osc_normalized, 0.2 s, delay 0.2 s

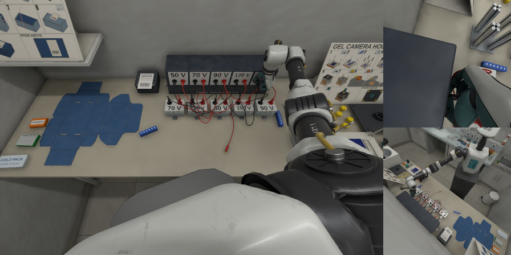R 517 -555 93, 49 27 -83, -50 -70 -52, 0, tips 11 37 105, 19 55 109, 7 46 62, -10 43 56, -22 42 51. Base. Head -20 60. Camera 51 -24 714, 47 -17 -87, -34 -94 0

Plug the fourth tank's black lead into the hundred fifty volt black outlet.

[-0.012, 0.006, -0.003, -0.006, -0.021, 0.032, 1.00, -0.006, -0.005, 0.012, -0.003, 0.006, 0.011, 0.000, -0.004, 0.007, 0.000, 0.000, 0.000, 0.000, 0.000, 0.000, 0.000, 0.000, 0.000, 0.000, 0.000]
